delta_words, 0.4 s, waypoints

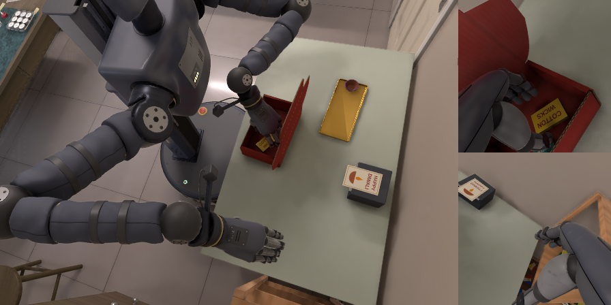R -64 723 71, 3 100 8, 96 -1 -28, 96, tips 15 -12 123, 21 106 124, 4 106 125, -13 107 122, -28 104 102. L -38 935 394, 1 100 -2, -63 2 78, 62, tips 15 -8 124, 21 -85 125, 4 -86 126, -12 -86 122, -27 -89 109. Base. Camera 989, -15 93 34, 99 16 0

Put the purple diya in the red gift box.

R right 0 L left 16 up 103 away 83 tipaway 4 ccw 2 tipleft 6 open 2t500501500i500499500m500499500r500499500l500500500 B500500500
